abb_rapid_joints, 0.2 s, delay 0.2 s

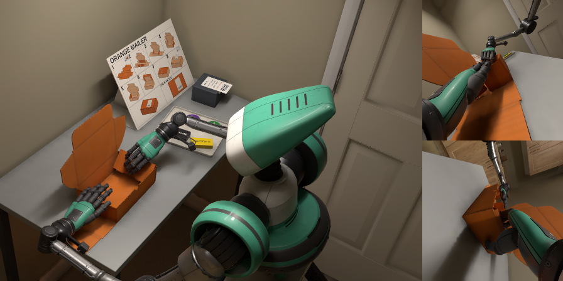R joints 43 41 -32 95 95 -60 -88, 566 -110 839, 48 32 -82, -19 95 26, 45, tips 15 27 125, 21 88 125, 4 85 126, -12 80 122, -27 63 109. L joints 40 23 -12 69 102 -88 -80, 538 129 803, -3 -62 -78, -9 78 -62, 28, tips 48 -105 76, 27 -143 97, 4 -153 102, -18 -145 98, -40 -123 85. Torso joints 194. Base. Camera -243 1056 2158, 32 -70 -64, -86 -50 12
T_ROB_R: MoveAbsJ [43.3,40.8,-31.9,94.7,94.8,-60.2,-88.1], vmax, fine, tool0;
T_ROB_R: g_MoveTo 44.8;
T_ROB_R: Set_thumb [15.1,26.6,124.6];
T_ROB_R: Set_index [21.4,88.3,125.1];
T_ROB_R: Set_middle [3.6,84.5,125.7];
T_ROB_R: Set_ring [-12.3,80.5,121.7];
T_ROB_R: Set_little [-27.2,63.0,109.2];
T_ROB_L: MoveAbsJ [40.3,23.5,-12.3,68.6,101.6,-87.6,-79.5], vmax, fine, tool0;
T_ROB_L: g_MoveTo 28.1;
T_ROB_L: Set_thumb [48.0,-105.2,75.6];
T_ROB_L: Set_index [26.5,-143.4,96.8];
T_ROB_L: Set_middle [4.3,-153.1,101.7];
T_ROB_L: Set_ring [-18.0,-144.7,97.5];
T_ROB_L: Set_little [-39.6,-122.8,85.0];
Set_torso [193.8];
Set_base [0.0,0.0,0.0];

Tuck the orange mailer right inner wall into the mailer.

T_ROB_R: MoveAbsJ [41.8,43.1,-33.0,98.7,90.3,-54.5,-88.1], vmax, fine, tool0;
T_ROB_R: g_MoveTo 39.1;
T_ROB_R: Set_thumb [15.1,31.8,124.6];
T_ROB_R: Set_index [21.4,87.5,125.2];
T_ROB_R: Set_middle [3.7,84.4,125.7];
T_ROB_R: Set_ring [-12.2,81.0,121.7];
T_ROB_R: Set_little [-27.3,55.1,109.3];
T_ROB_L: MoveAbsJ [40.9,23.2,-13.3,66.9,100.5,-87.6,-78.4], vmax, fine, tool0;
T_ROB_L: g_MoveTo 29.5;
T_ROB_L: Set_thumb [49.0,-104.2,76.6];
T_ROB_L: Set_index [26.6,-143.4,96.8];
T_ROB_L: Set_middle [4.8,-152.9,101.4];
T_ROB_L: Set_ring [-18.1,-144.0,98.2];
T_ROB_L: Set_little [-41.9,-113.8,93.9];
Set_torso [192.6];
